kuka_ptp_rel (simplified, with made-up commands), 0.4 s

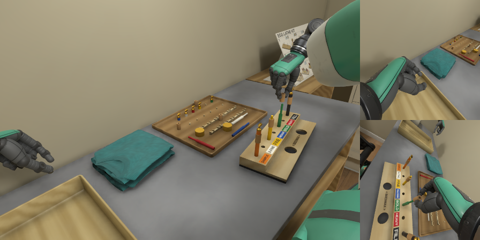R joints 113 91 -79 106 126 -85 -50, 431 -350 164, 1 2 -100, 34 94 2, 2, tips 16 36 124, 16 60 125, 7 45 63, -10 42 56, -22 42 51. L joints 108 62 -77 62 125 -77 -7, 615 343 192, -19 -54 -82, -94 35 -1, 11, tips 15 -28 125, 15 -65 125, 6 -44 74, -10 -40 66, -22 -39 60. Torso joints 153. Base. Camera 121 386 489, 66 -57 -48, -68 -73 -7

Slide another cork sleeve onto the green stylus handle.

R: PTP_REL {A1 -0.90, A2 1.36, A3 -0.63, A4 0.39, A5 0.98, A6 1.51, A7 -1.83}
R: GRIP(0.0)
L: PTP_REL {A1 -0.01, A2 -0.03, A3 0.00, A4 -0.07, A5 0.01, A6 -0.01, A7 -0.03}
L: GRIP(10.9)
